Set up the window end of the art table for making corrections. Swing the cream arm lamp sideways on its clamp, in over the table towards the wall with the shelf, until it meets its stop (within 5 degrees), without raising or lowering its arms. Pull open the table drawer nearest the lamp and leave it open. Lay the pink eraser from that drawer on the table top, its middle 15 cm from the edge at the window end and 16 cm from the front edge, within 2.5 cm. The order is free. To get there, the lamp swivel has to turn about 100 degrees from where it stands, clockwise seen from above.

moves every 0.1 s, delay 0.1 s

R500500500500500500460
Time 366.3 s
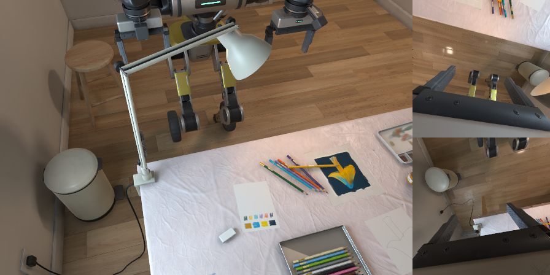C553 R456628421500600500597500525110e404588468 L557628425500600500403500475110e586586490

R500498497499504498460
R501496494498510495460e496507497
R502493489499519491462e494509497
R503491484499527487500
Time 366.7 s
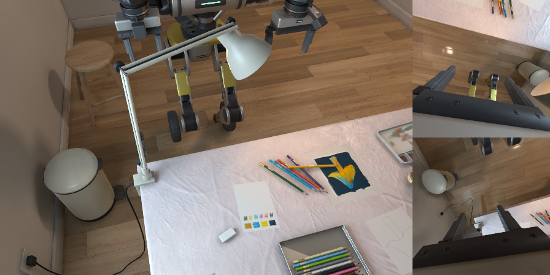C553 R457626418508600498599493509040e402590468 L557628425500600500403500475110e586586490

R505488482501532483500
R505486481504534481500
R505487480507535480500
R505487481510534479500
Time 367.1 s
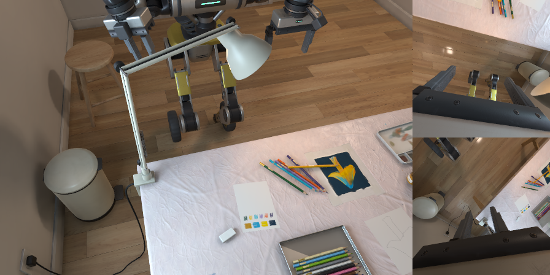C553 R459620409536593493581465452040e400593468 L557628425500600500403500475110e586586490

R504486482513533478500
R504486482516532478500
R505487483519531479500
R504487484521529479500
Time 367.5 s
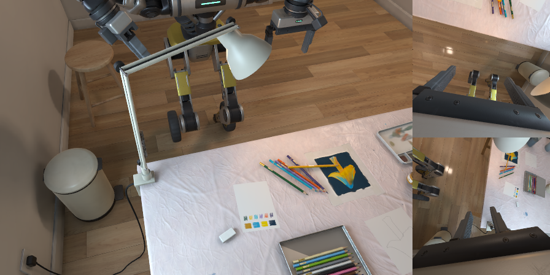C553 R461614402558581492541463417040e399596466 L557628425500600500403500475110e586586490

R504486484523528479500
R503486484525527479500
R504487484526525480500
R503487484527523480500
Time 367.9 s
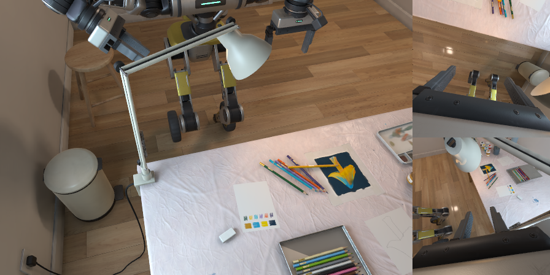C553 R463608395578562492494494400040e399599464 L557628425500600500403500475110e586586490

R503486485529522480500
R502486485530520479500
R502487485531519479500e500504498
R502487484532518480500
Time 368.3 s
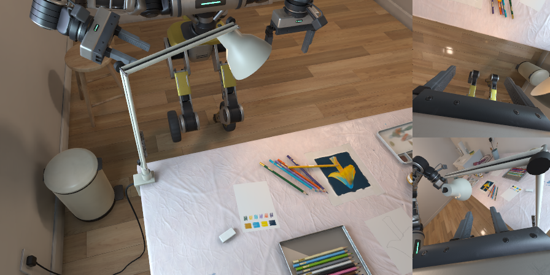C553 R464602388591540489470544415040e399601462 L557628425500600500403500475110e586586490

R502486485533516480500
R501487485533514479500
R500487485533513479500
R500488485532512479500
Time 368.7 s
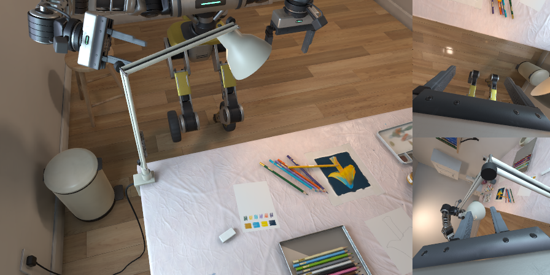C553 R464596381597518482476587457040e399604460 L557628425500600500403500475110e586586490

R500489487529510481500
R500491489525508484500
R500493492519505488500
R500496495511503492500
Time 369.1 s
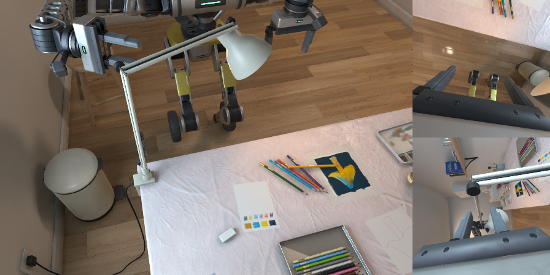C553 R464592376597502474496600496040e399606460 L557628425500600500403500475110e586586490

R500498497505502496500
hold
hold
R502500500
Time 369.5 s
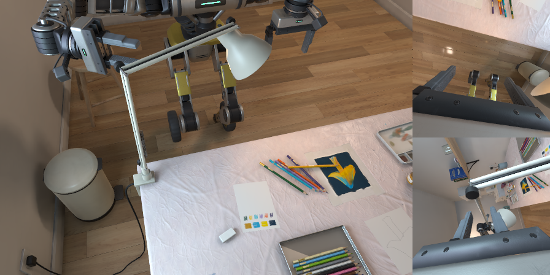C553 R464592375596500472500600500040e398606460 L557628425500600500403500475110e586586490

R510500497
R520499495
R524499493
R523499494
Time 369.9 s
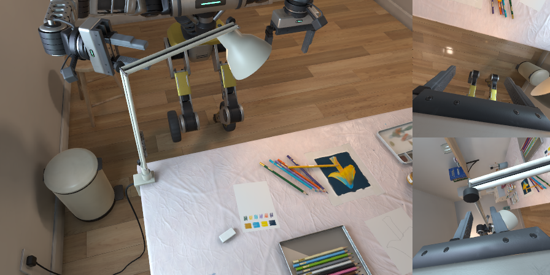C553 R472591373596500472500600500040e402605457 L557628425500600500403500475110e586586490

R518499495
R513499496
R507499498
hold
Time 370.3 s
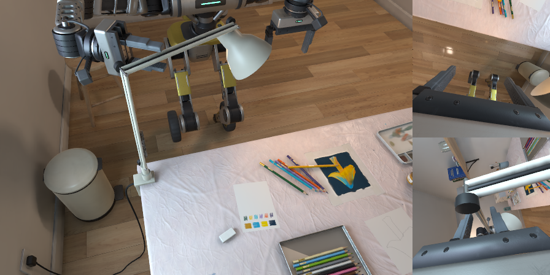C553 R478591372596500473500600500040e405604455 L557628425500600500403500475110e586586490

R500500500
R500500500500500500460
hold
hold
hold
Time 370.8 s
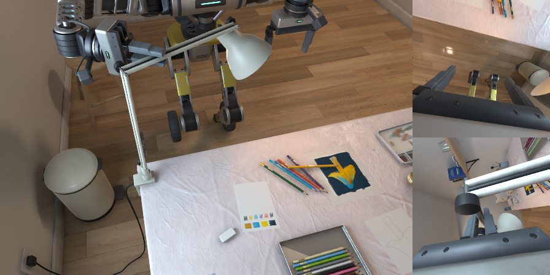C553 R478591372596500472500600500008e405604455 L557628425500600500403500475110e586586490

R501500498500502500500
R502500495500506500500
R504500491500510500500
R506500487500515500500
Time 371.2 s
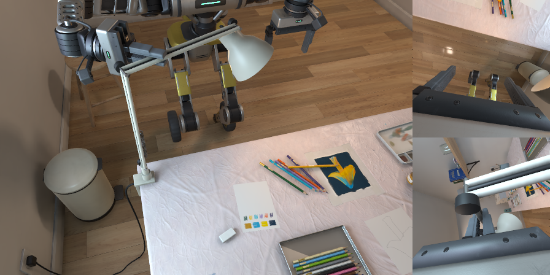C553 R478591370594500467500600500008e404604456 L557628425500600500403500475110e586586490

R506500484500517500500
R505500483500518500500
R504500483500518500500
R503500483500517500500
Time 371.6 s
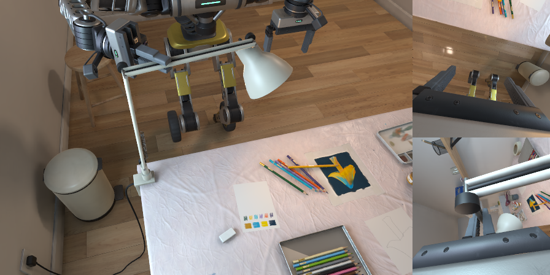C553 R481591364582500443500600500008e403601459 L557628425500600500403500475110e586586490

R502500483500517500500
R501500483500517500500
R500500483500517500500
R499500482500518500500
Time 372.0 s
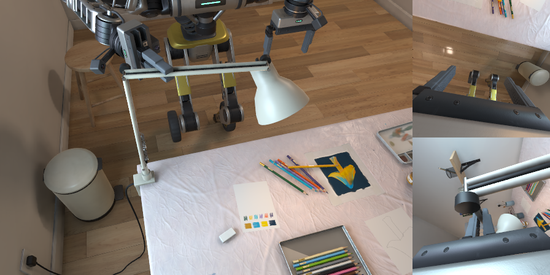C553 R481591356563500423500600500008e408594459 L557628425500600500403500475110e586586490

R497500482500518500500
R496500483500517500500
R495500483500517500500e525487496
R494500483500518500500e525492494
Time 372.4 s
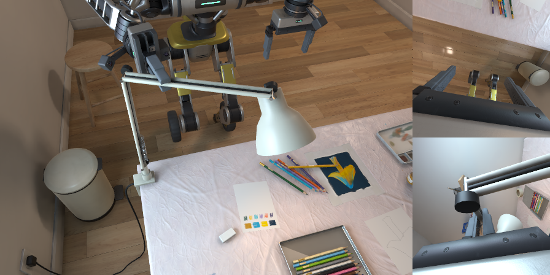C553 R480591349540500408500600500008e419586459 L557628425500600500403500475110e586586490

R492500483500518500500e525496492
R491500484500518500500e523500491
R490500485500518500500e522504489
R489500486500517500500e521507488
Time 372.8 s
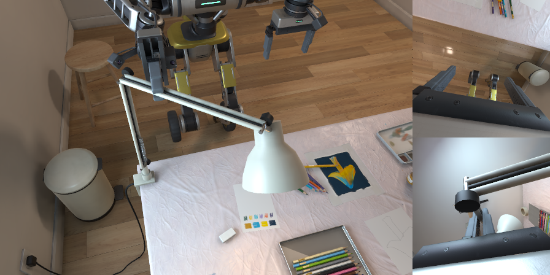C553 R476591343512500401500600500008e429585455 L557628425500600500403500475110e586586490

R488500486500517500500e521509487
R487499487500518500500e522512486
R486499488500518500500e522515486
R486499489500517500500e523517486
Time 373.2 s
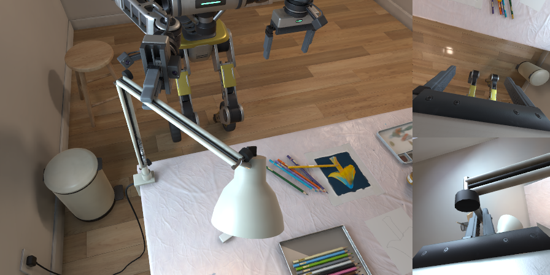C553 R471591337484500401500600500008e439590450 L557628425500600500403500475110e586586490

R485499490500517500500e526519487
R485499491500517500500e529522487
R486499493499515500500e529522489
R489499495500511500500e526519493
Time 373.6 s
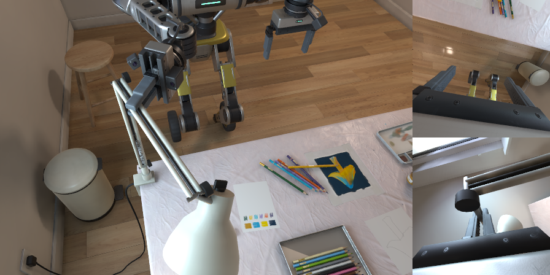C553 R464591333456500410500600500008e452599444 L557628425500600500403500475110e586586490

R492500497500507500500e518514496
Re507505498
hold
R496500499500501500500
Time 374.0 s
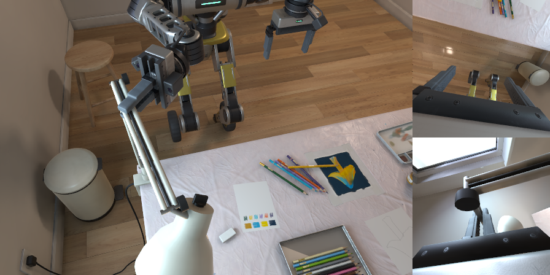C553 R463591333451500413500600500008e456602443 L557628425500600500403500475110e586586490

hold
R497500499500501500531
hold
hold
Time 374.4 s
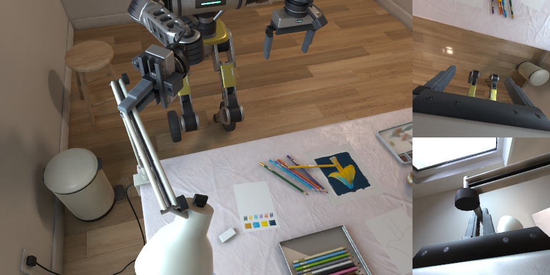C553 R462591332450500413500600500037e457603443 L557628425500600500403500475110e586586490

hold
R504500505
R509501514e485490502
R516502524500499500500e477486505
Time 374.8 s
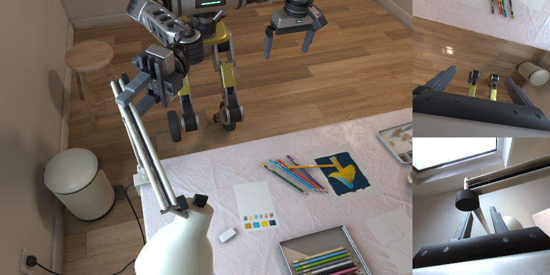C553 R465591337450500413500600500039e454601444 L557628425500600500403500475110e586586490

R522507533500497500500
R524516536500494500500
R522529532500490500500
R520539528500487500500
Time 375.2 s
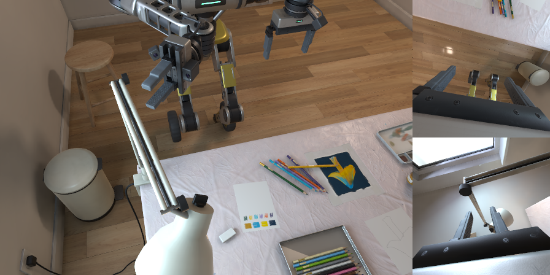C553 R475601351461500408500600500039e441595447 L557628425500600500403500475110e586586490

R519544526500486500500e475501503
R519545525500485499500e477507500
R519545525501485499500e476518496
R518545526501485500500
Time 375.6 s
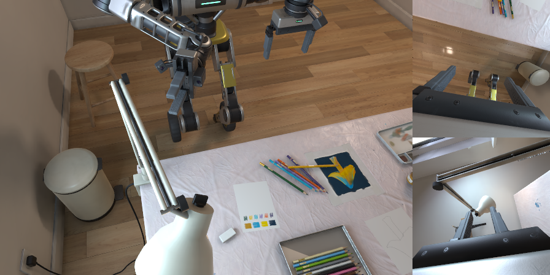C553 R482618362480500402500600500039e430599446 L557628425500600500403500475110e586586490

R519544526500485500500
R520544526500485500500
R519545526500485500500e489524493
R519544526500485500500e490527493
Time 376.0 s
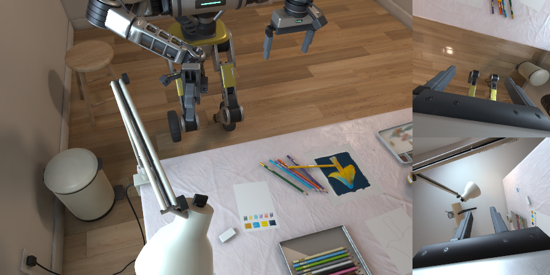C553 R490637374503500400500600500039e425608444 L557628425500600500403500475110e586586490

R519543527500485500500e492528494
R519544527500485500500e491531495
R519544526500485500500e494534495
R519544526500486500500e496537496
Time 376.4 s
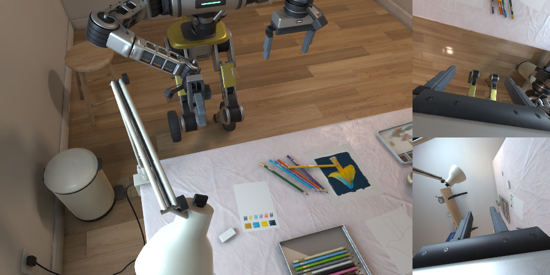C553 R500659387529500404500600500039e422622441 L557628425500600500403500475110e586586490

R518545525500486500500e496537498
R517547522500486501500e497539501
R515548519500487501500
R514549516500489500500e501537503
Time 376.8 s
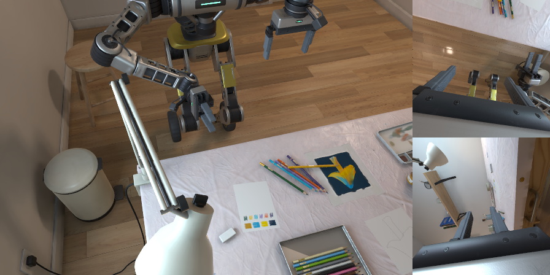C553 R506678396545500411500600500039e421638441 L557628425500600500403500475110e586587490

R513551512500490500500
R510552506500491500500
R509552501500493500500e509536507
R509549495500495500500
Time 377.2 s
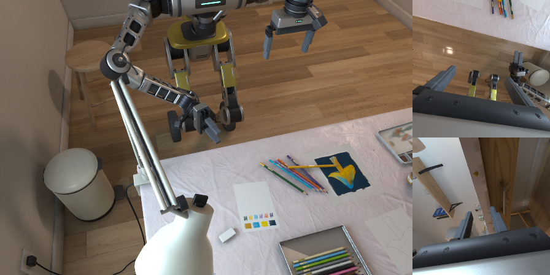C553 R511701399556500417500600500039e424655443 L557628425500600500403500475110e586586490

R514539485500496500500
R516526480
R512513485
R506504491
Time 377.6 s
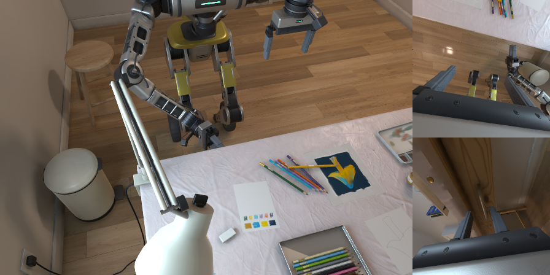C553 R517713392560499420500600499039e433663444 L557628425500600500403500475110e586586490

hold
R500500499
hold
hold
R507500491
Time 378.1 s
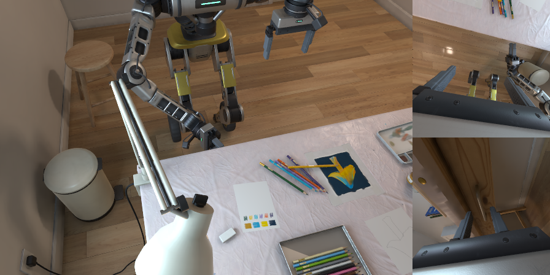C553 R518713391559500420500600500039e434663444 L557628425500600500403500475110e586586490

R514500481
R516500478e520499497
R515500479e520499498
R512499483e516500499
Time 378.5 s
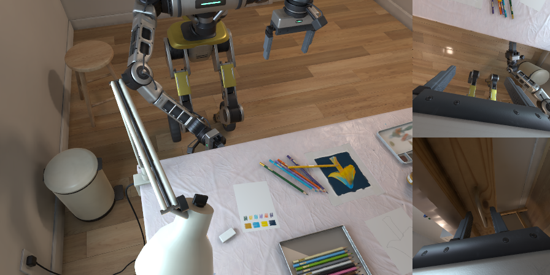C553 R525713382559499420500600499039e442664443 L557628425500600500403500475110e586586490

R508500488
R504500494
hold
hold
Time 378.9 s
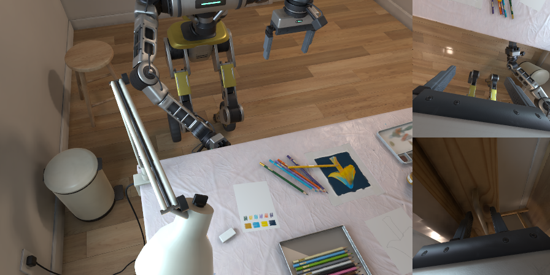C553 R527713379559500420500600500039e445664443 L557628425500600500403500475110e586586490

R500500500501500500461
hold
hold
hold
R499500501
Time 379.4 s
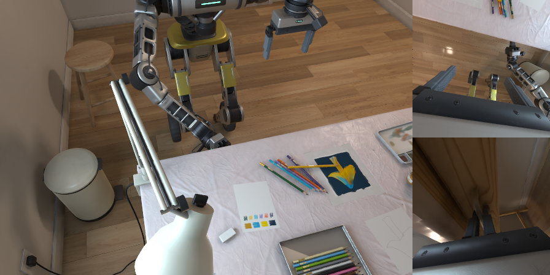C553 R527713379559500420500600501010e445664443 L557628425500600500403500475110e586586490

R497500509
R495500520
R491500538499498500500
R488500550499495500500e475498502
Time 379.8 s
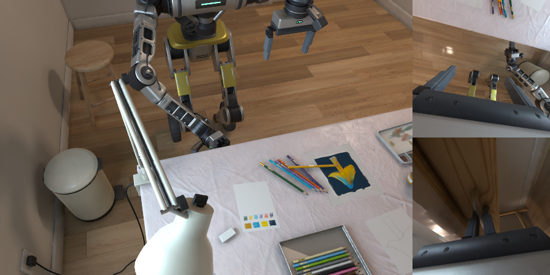C553 R525713386560500420500600500010e441664444 L557628425500600500403500475110e586586490

R488500555500491500500e473495502
R488500557500487500500e468498505
R489500557500485500500e466503509
R489500558500485500500e466504512
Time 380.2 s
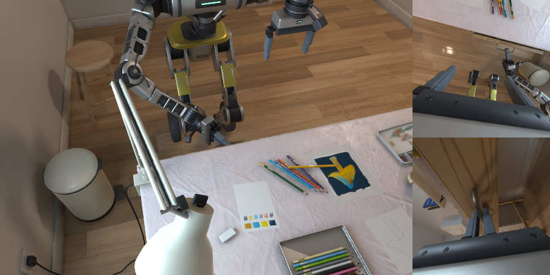C553 R519713410573500432500600500010e428664446 L557628425500600500403500475110e586586490

R489500558500484500500e468503513
R489500559500484500500e469503514
R489500559500484500500e472503515
R489500560500484500500e473503516
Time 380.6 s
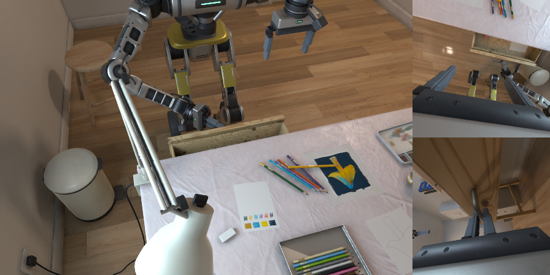C553 R515713430584500446500600500010e415665451 L557628425500600500403500475110e586586490

R489500560500484500500e475502516
R490500558500485500500e478503516
R492500548501489500500e482505516
R494500536
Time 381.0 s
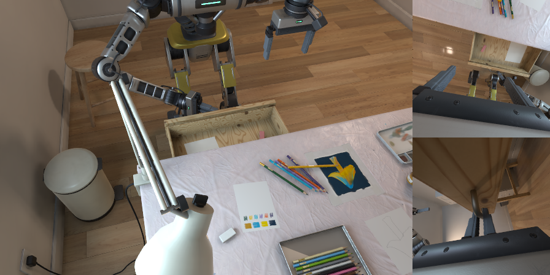C553 R510713450592500460500600500010e406667458 L557628425500600500403500475110e586586490

R497500523
R500500513500497500500
hold
R501500508
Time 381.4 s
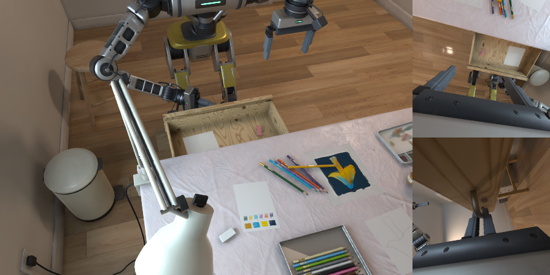C553 R509713453592500462500600500010e405667459 L557628425500600500403500475110e586586490

R501500508501498500535
hold
hold
hold
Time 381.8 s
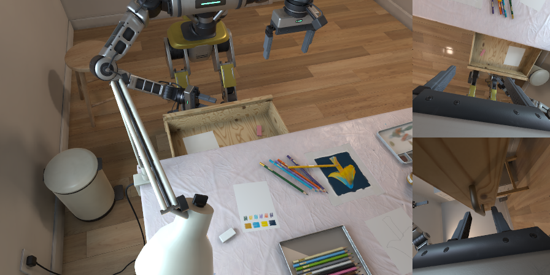C553 R509713455593500463500600501045e405668460 L557628425500600500403500475110e586586490

R498500500
R487500502
R475498505 L501500500
R470491508e472486518 L507498502
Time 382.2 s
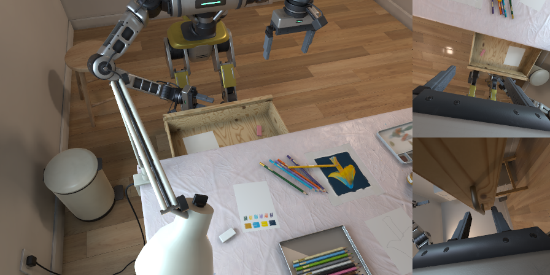C553 R503713456593500463500600501045e401665461 L557628425500600500403500475110e586586490

R472482510 L515497504
R484467507 L524495506
R498453501499500501500 L530493508
R512455495500500505500 L531493508
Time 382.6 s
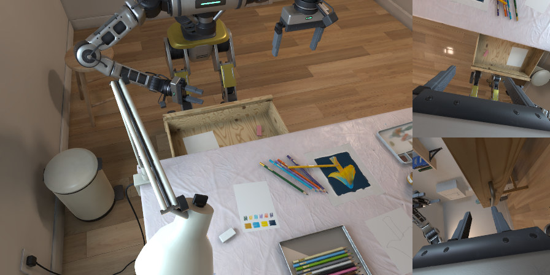C553 R496699459593501463499600500045e389655469 L567626428500600500403500475110e592587494

R521463491501500509500 L529494507
R526474490501500511500 L526495506
R528486491501499512500 L521495505
R529494491502499512500 L518495504e505498507
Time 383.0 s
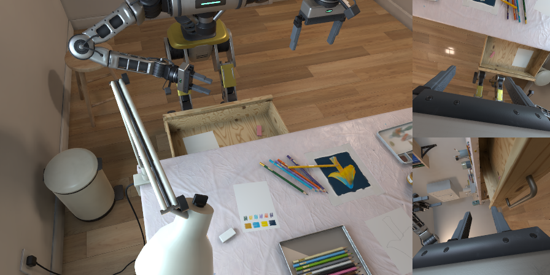C553 R509687455591518464481598502045e391651464 L579623431500600500403500475110e597588498

R529497489502500513500 L518496504e504498507
R532499488502500516500 L520496505
R536500486503500519500 L521496505
R538502486503500521500 L519496505
